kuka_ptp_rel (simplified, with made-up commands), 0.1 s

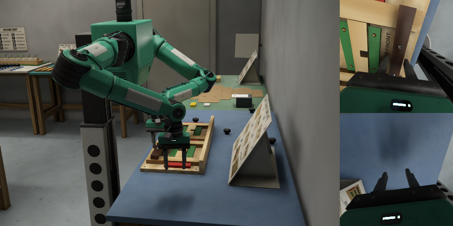R joints 71 92 -104 123 -109 63 -62, 355 -480 115, 0 -1 -100, -99 -13 0, 52. L joints 58 -7 -110 108 55 -87 31, 225 -140 53, 0 0 -100, -100 1 0, 43. Torso joints 798. Base. Camera 575 -1691 681, -18 94 -29, 98 18 -3

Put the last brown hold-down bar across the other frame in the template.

L: GRIP(42.1)
